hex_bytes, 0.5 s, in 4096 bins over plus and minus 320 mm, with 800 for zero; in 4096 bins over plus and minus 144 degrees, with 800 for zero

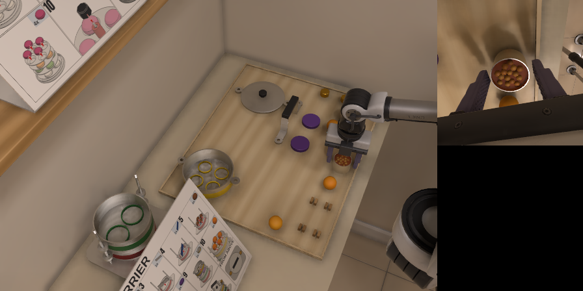R 294 1053 784, 0 100 0, 94 0 -33, 62. Base. Camera 1954, -4 78 63, 100 5 0

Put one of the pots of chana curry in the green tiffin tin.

7FF7FF814800800800CCF800800800
